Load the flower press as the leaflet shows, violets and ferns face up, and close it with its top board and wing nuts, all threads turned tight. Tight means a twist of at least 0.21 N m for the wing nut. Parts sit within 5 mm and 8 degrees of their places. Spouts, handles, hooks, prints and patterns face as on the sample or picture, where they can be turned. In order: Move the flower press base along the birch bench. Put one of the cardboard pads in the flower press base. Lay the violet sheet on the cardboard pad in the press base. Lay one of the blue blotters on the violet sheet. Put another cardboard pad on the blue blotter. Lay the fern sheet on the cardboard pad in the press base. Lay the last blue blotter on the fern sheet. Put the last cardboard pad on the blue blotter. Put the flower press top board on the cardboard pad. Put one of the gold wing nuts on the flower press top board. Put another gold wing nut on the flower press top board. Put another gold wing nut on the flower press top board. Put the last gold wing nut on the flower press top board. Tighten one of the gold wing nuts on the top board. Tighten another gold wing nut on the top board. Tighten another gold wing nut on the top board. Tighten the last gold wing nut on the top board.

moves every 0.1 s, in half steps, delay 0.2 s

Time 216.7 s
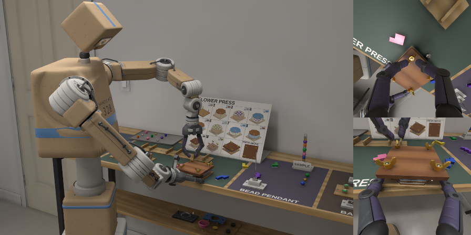C514 R513666637553538576582500443118t500432646i500567647e466611537 L517649663500600500590500543014t500516646i500485646e484556698

L496500499500378500500
L498498499500376500500e504504495
L498504499499378502500
L498512499500378500500e503512493
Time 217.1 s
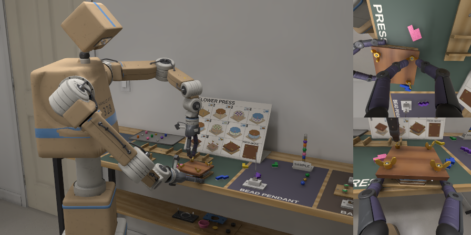C514 R513666637553538576582500443118t500432646i500567647e466611536 L517650663500600500512500599014t500516646i500485646e484557698

L496516499500376500500e502516494
L496514499500388500500e502516494
L496508499500426500500e501518496
L498500499500470500500
